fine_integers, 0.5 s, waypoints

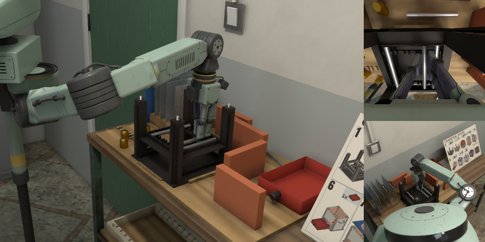R 685 -7 114, -1 0 -100, 57 -82 0, 17. Base. Camera 584 -1094 600, 4 92 -39, 100 -3 4
68502,-704,11355,-29985,-9348,135,1669,0,0,0

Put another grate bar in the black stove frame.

68259,534,15313,-29062,-12096,-150,2210,0,-19,0
